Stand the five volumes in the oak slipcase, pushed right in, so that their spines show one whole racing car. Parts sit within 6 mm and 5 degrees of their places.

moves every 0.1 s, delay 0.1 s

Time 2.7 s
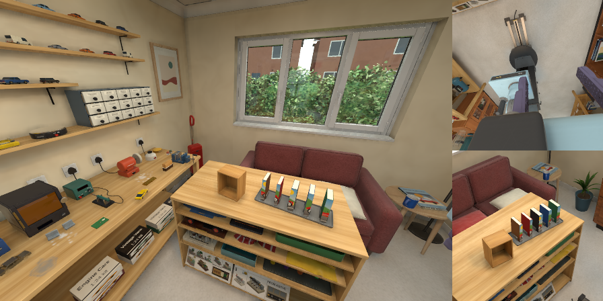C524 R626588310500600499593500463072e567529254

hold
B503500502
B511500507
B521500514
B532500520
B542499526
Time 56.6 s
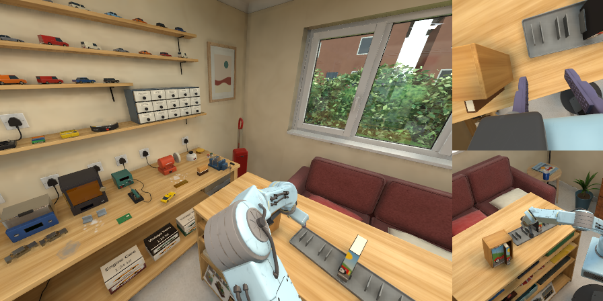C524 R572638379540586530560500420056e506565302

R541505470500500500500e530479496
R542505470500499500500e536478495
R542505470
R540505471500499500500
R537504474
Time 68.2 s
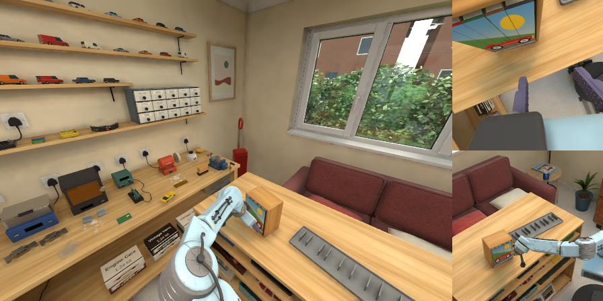C524 R523652390543586527555499416069e480592299

R478492494
R489496497
hold
hold
hold
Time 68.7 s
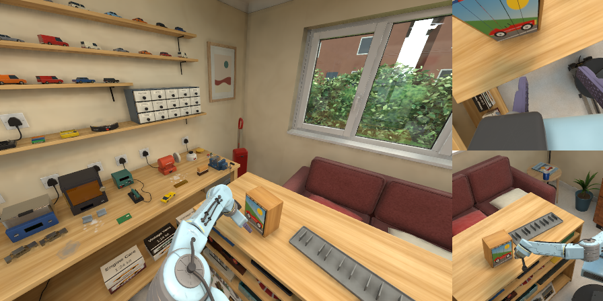C524 R516649388543586527555499416072e477591295

hold
R500500500
hold
hold
hold
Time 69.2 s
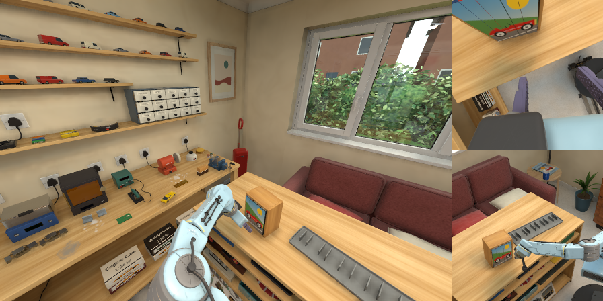C524 R516649388543586527555499416072e477591295

hold
hold
hold
hold
hold
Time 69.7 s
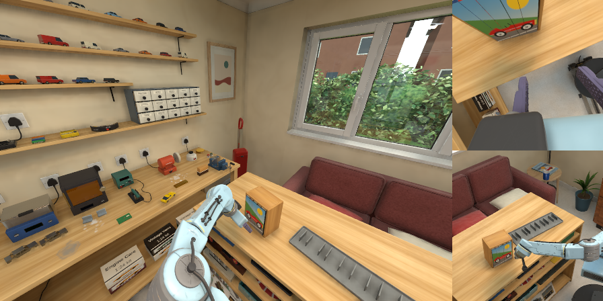C524 R516649388543586527555499416072e477591295

done
